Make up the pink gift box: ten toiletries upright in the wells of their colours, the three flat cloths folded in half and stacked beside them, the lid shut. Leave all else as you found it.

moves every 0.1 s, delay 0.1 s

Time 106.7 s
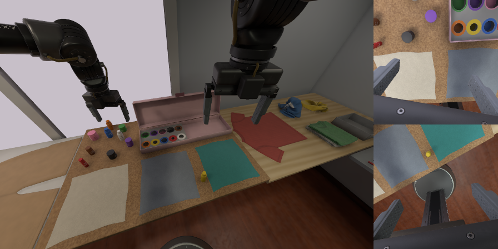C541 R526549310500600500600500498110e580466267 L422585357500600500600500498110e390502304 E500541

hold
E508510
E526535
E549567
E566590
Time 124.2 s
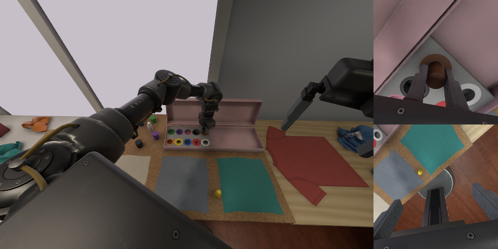C546 R562548285500600500585500448110e587465222 L530656381500600500546500411026e480561357 E530547

hold
hold
L500500500500500500510
L500500500500500500508
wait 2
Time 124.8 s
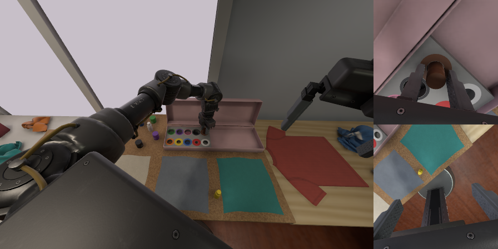C546 R562548285500600500585500448110e587465222 L530656381500600500546500411034e480561356 E530547

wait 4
L500493500
L500484500
L500473500
L495469499500500500503e490475505
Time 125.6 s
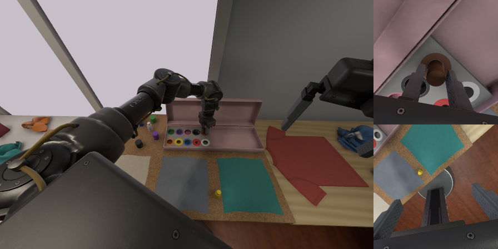C546 R562548285500600500585500448110e587465222 L530652381500600500546500411034e479557357 E530547

L481472496
L465482493500500500506
L454491491e450483512
L450498490499500500503e450486509
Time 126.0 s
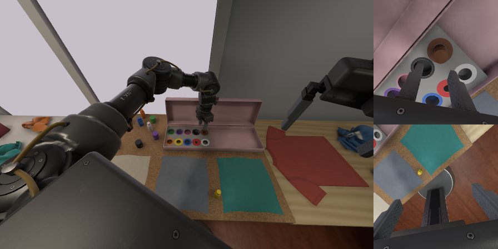C546 R562548286500600500585500448110e587465222 L520642380500600501546501411040e464549362 E530547

L450500489
L450501489
L451499489
L450500489500500500505
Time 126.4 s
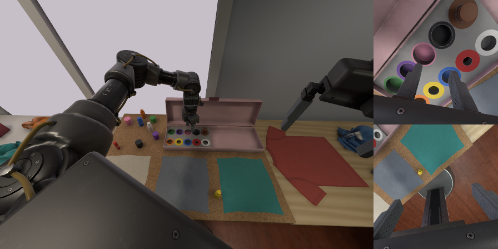C546 R562548285500600500585500448110e587465222 L500642376500600500546500411043e444547364 E530547

L449500489
L449500489499500500503
L450500489e453496490
L451500489500500501503
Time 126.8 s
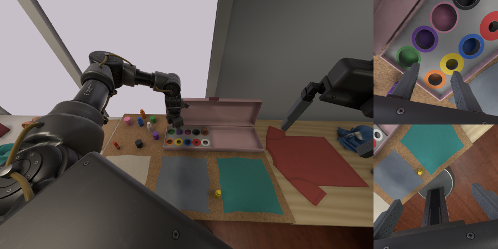C546 R562548285500600500585500448110e588465222 L480642372501600500546500411051e423547362 E530547

L450500490500500501500
L451500489500500500503
L449500489
L450500490500500500503
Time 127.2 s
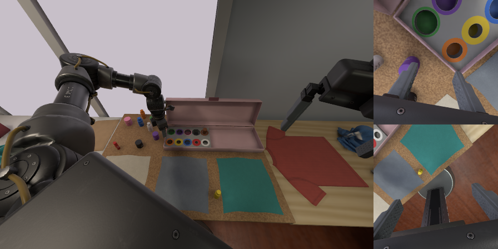C546 R562548285500600500585500448110e588465222 L459642368500600500546500411057e403547355 E530547

L450500490
L451500489499500500503
L452501489
L454505490500500501500
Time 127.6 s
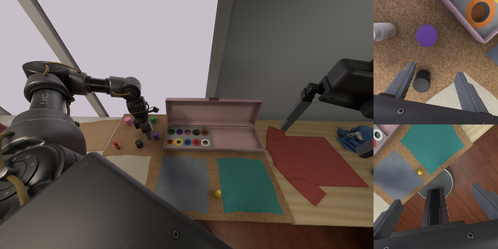C546 R562548285500600500585500448110e588465222 L439642364501600500546499411063e385550343 E530547

L467517493
L482528496
L494532499
L499528500
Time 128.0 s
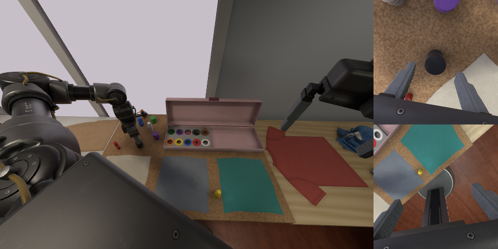C546 R562548285500600500585500448110e588465223 L427650362500600500546500411063e380553339 E530547

L500521500
L500514500
L500507499
hold
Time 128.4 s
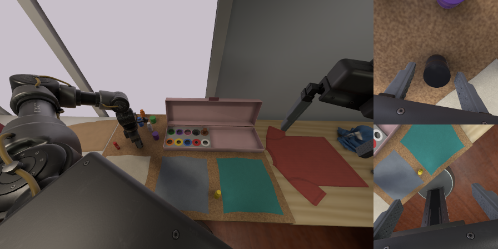C546 R562548285500600500585500448110e588465222 L427658362500600500546500411063e381555340 E530547

hold
L500500500500500500493
hold
hold
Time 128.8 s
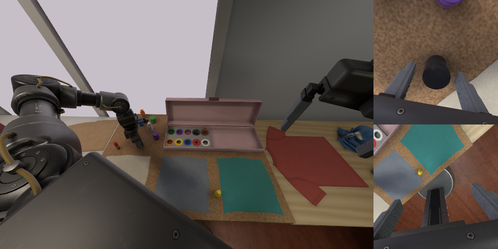C546 R562548285500600500585500448110e588465222 L427658362500600500546500411062e381555340 E530547

L500500500500500500493
hold
L500500500500500500493
hold
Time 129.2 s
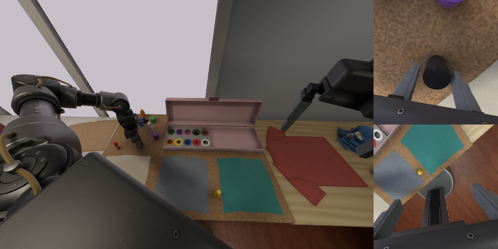C546 R562548285500600500585500448110e588465222 L427658362500600500546500411043e381555340 E530547

L500500500500500500493
hold
L500499500500500500493
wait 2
L501500499
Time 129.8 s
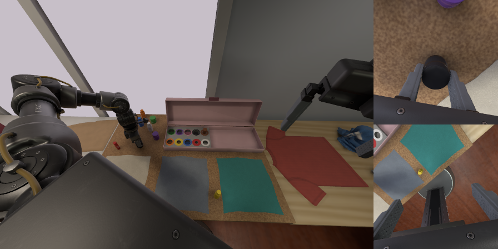C546 R562548285500600500585500448110e588465222 L427658362500600500546500411039e381555340 E530547

hold
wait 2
L500493500
L500486500
L500477500
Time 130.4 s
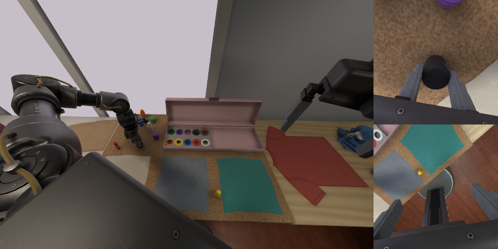C546 R562548285500600500585500448110e588465222 L427657362500600500546500411039e380555339 E530547

L501470501
L509466502
L519468504
L532480508
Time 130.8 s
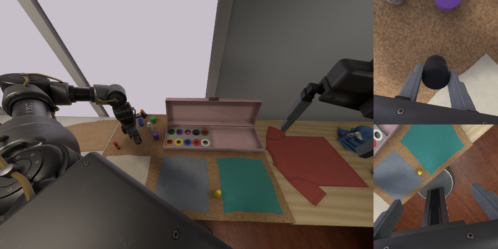C546 R562548285500600500585500448110e588465223 L429645362500600500546500411039e380552339 E530547

L543491511
L548499512
L548500512e541495529
L548500511e544494527
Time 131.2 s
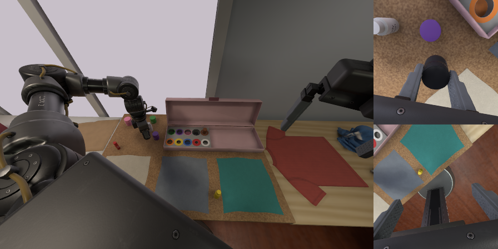C546 R562548285500600500585500448110e587465222 L446641366499600500546500411039e395549350 E530547

L547499511
L547499511
L548500512
L548500512
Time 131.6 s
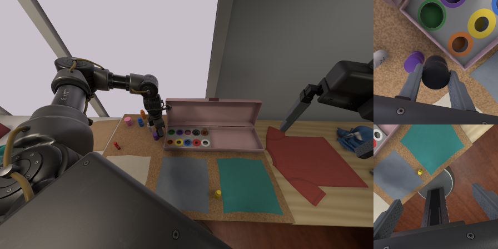C546 R562549285500600500585500448110e588465223 L465642370500600500546500411039e414549359 E530547

L548499512
L547499511
L547499511e547499508
L548500511e546498507
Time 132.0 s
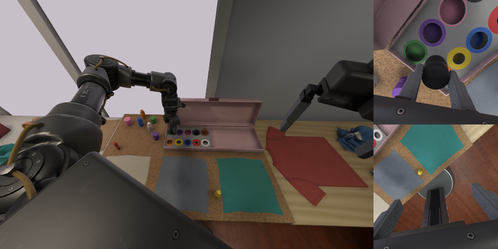C546 R562549285500600500585500448110e588465222 L485642375500600500546500411039e433549363 E530547

L547499512e546499504
L547499512e546500502
L545501511e547503499
L540503509e542504498
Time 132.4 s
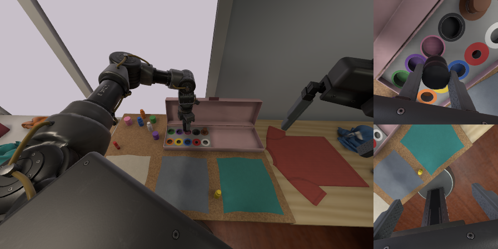C546 R562548285500600500585500448110e587465222 L504641379500600500546500411039e453548364 E530547

L532508507e535507497
L520515505e523510498
Re499501499 L508519503
L502517501
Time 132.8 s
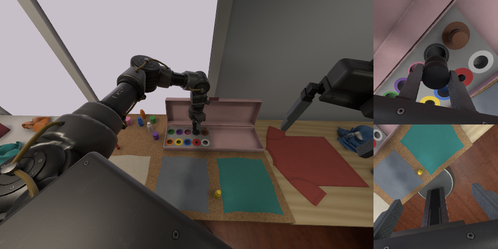C546 R562547285500600500585500448110e587464222 L515644381499600500546500411039e464551362 E530547

L500511500
L499507499
L500502500
hold
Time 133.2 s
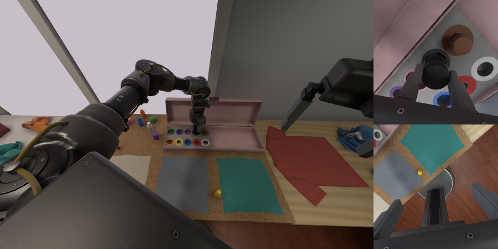C546 R562548285500600500585500448110e587465222 L516650382500600500546500411039e465554362 E530547

hold
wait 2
L500501500
L500503500
L500505500
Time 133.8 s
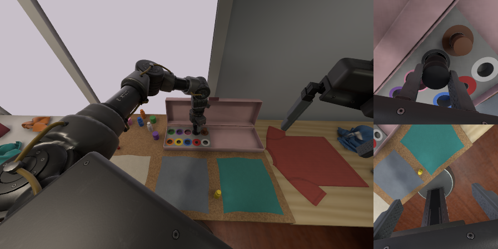C546 R562548285500600500585500448110e587465222 L516650382500600500546500411039e465555362 E530547

L500505500
L500505500
L500505500
L500505500
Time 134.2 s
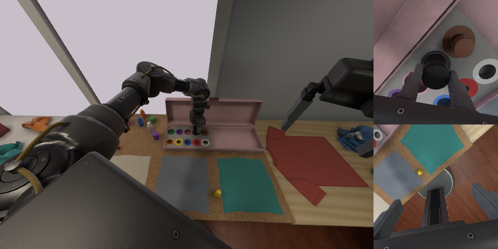C546 R562548285500600500585500448110e587465222 L516652382500600500546500411039e465556362 E530547

L500505500
L500505500
L500505500
L500505500
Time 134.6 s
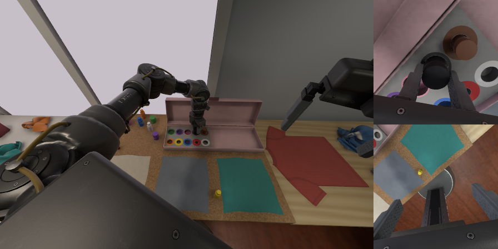C546 R562548285500600500585500448110e587465222 L516654382500600500546500411039e466558361 E530547

L500505500
L500505500
L500505500
hold
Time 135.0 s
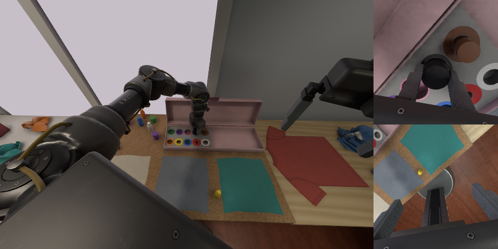C546 R562548285500600500585500448110e587465222 L516657382500600500546500411039e466559361 E530547

hold
L500500500
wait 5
L500500499500500499510
L500500499500500499508
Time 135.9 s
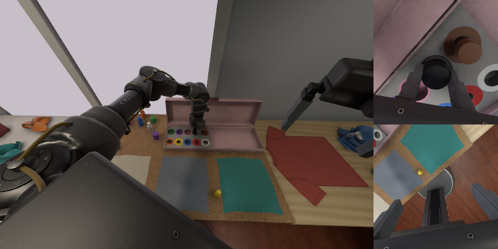C546 R562548285500600500585500448110e587465222 L516657382500600500546500411039e466559361 E530547

hold
hold
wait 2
L500493500
L500485500
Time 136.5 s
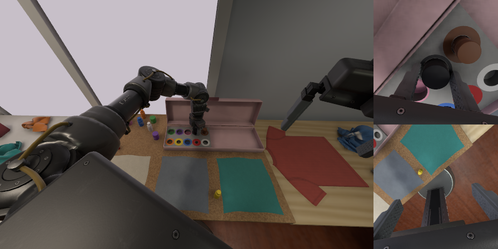C546 R562548285500600500585500448110e587465222 L516657382501600500546500411047e465559361 E530547

L500475500
L499469500
L491466500
L480468500500500500503
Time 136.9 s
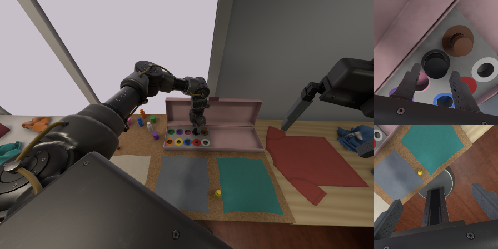C546 R562548285500600500585500448110e587465222 L516647382501600500546500411047e462552362 E530547

L465479500
L455492500500500501504
L450499500e455494501
L451500499
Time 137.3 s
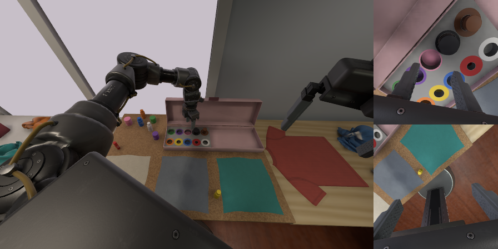C546 R562548285500600500585500448110e587465222 L501639382500600501546500411051e445548364 E530547

L451500499
L451500499500500500504
L451500500
L451500500
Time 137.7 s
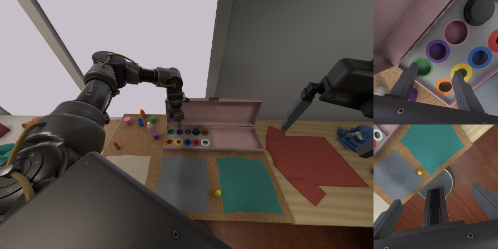C546 R562548285500600500585500448110e587465222 L481640382500600501546500411055e426547362 E530547

L451500501e459497488
L451500503499500501503
L451499506
L452499509
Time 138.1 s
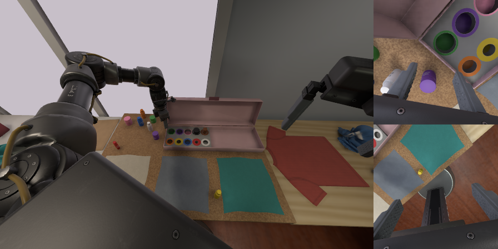C546 R562547285500600500585500448110e587464222 L461639384500600500546500411058e410546357 E530547

L453500513
L454500516500500500504
L454500518e480500489
L455499518e482498490
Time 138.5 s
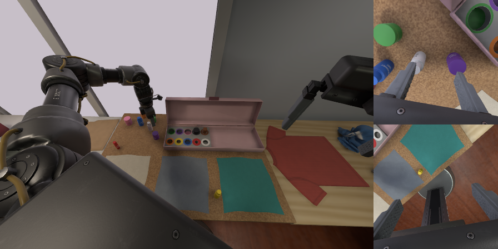C546 R562547285500600500585500448110e587464222 L442639390500600500546500411062e399547352 E530547

L456499519e486498492
L455500519501500500503
L454500519
L454500519
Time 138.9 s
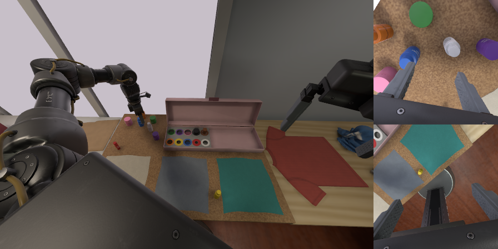C546 R562549285500600500585500448110e587465222 L423640398500600500546500411065e393548349 E530547

L455499519500500501500
L456500518500500501504
L458504518
L462510516
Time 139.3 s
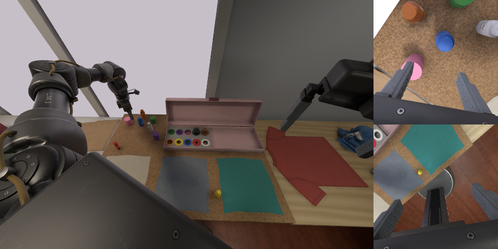C546 R562548285500600500585500448110e588465222 L405640406500600500546500411069e395550350 E530547

L475521511
L489530505
L498532501
L500527500
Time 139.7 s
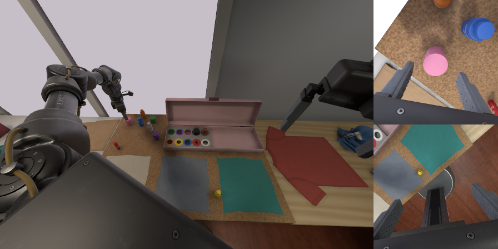C546 R562548285500600500585500448110e588465222 L397649410500600500545500411069e400557353 E530547

L500519500
L501513500
L501507500
hold
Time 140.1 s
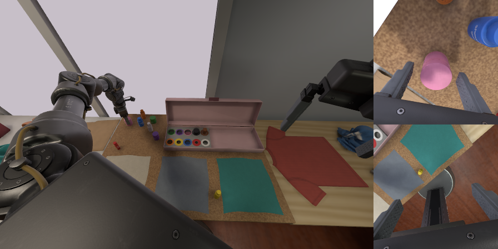C546 R562548285500600500585500448110e588465222 L397657410500600500546500411069e401560353 E530547

L500500500
L500500500500500500493
hold
hold
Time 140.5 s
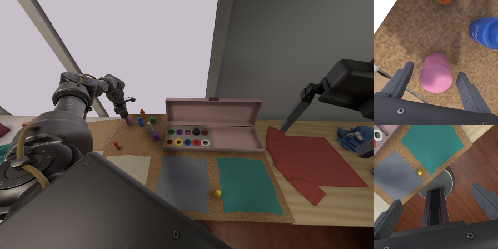C546 R562548285500600500585500448110e588465222 L397657410500600500546500411069e402561353 E530547

hold
L500499499500500500493
hold
L500499500500500500493
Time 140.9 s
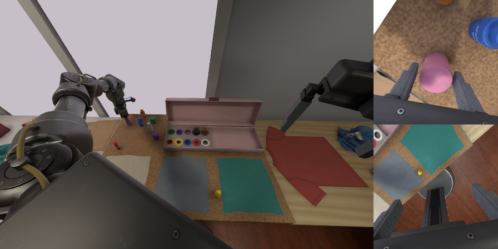C546 R562548285500600500585500448110e588465222 L397657409500600500546500411055e401560353 E530547

hold
L500500500500500500493
hold
L500500500500500500493
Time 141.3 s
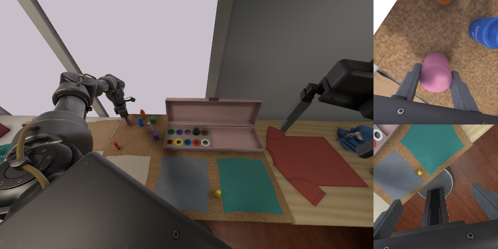C546 R562548285500600500585500448110e588465222 L397657410500600500546500411044e401560353 E530547

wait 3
L500494500
L500487500
L500477499
L501468499
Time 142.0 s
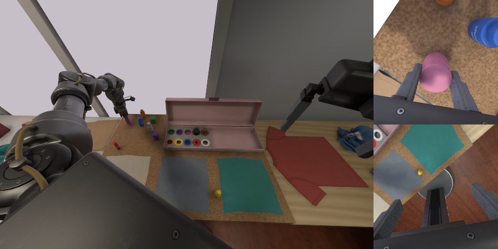C546 R562548285500600500585500448110e588465222 L397654410500600500546500411044e400557353 E530547

L502460499
L505458497
L518467492
L532480486
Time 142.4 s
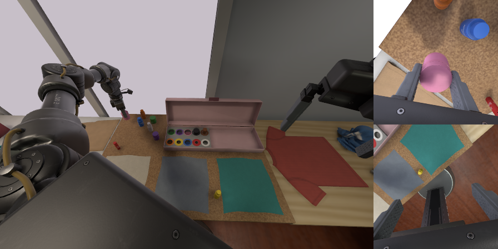C546 R562548285500600500585500448110e588465222 L398638409500600500546500411044e395549350 E530547

L542491482
L544497481
L546500481e501497500
L546500481e503495502
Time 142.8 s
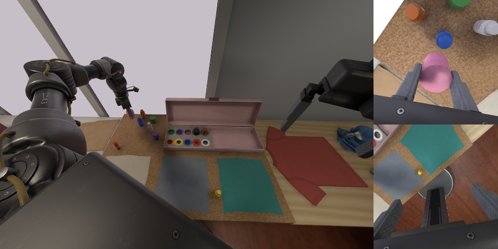C546 R562548285500600500585500448110e588465222 L414635402499600500546501411044e392548349 E530547

L546500481
L546500481
L546500481e512497508
L545500481e518491510
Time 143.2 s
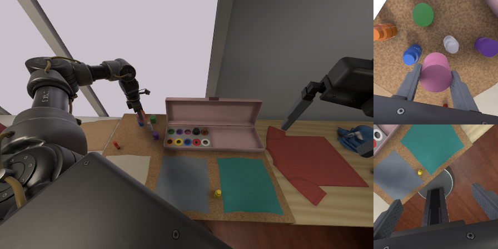C546 R562548285500600500585500448110e587465222 L433634394499600500546501411044e396546351 E530547

L546500482
L546499483500500500500
L547500485
L548500488
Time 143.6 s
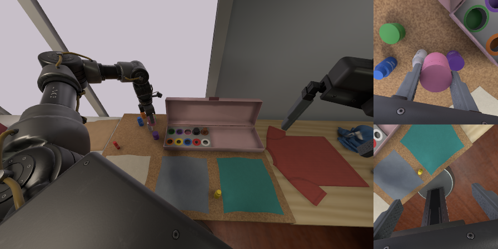C546 R562548285500600500585500448110e587465222 L451634386499600500546501411044e406544356 E530547

L549500492
L549500495
L549500498e542496513
L548500499e545493511
